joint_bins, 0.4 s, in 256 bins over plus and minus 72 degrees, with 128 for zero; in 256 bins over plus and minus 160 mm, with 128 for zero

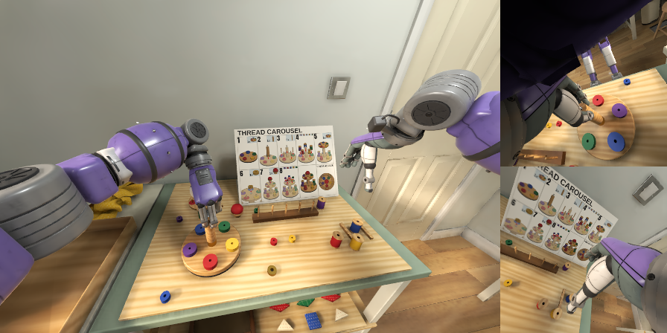R joints 130 74 -78 110 -108 81 -135, 534 -344 231, 0 0 -100, 99 -17 0, 96, tips 15 -12 123, 21 106 124, 4 106 125, -13 107 122. L joints 122 12 -86 51 121 -110 -115, 532 54 130, 0 0 -100, 94 34 0, 15, tips 20 -31 124, 22 -59 125, 6 -63 125, -10 -43 56. Torso joints 333. Base. Head -8 29. Camera 201 -13 461, 87 -13 -48, -15 -99 0

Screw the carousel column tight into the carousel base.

128 128 128 128 128 128 128 255 128 128 128 128 128 128 128 128 128 128 128 128 129 129 125 129 131 131 130 45 137 152 139 129 114 133 127 114 134 128 128 128 127 128 128 128 128 128
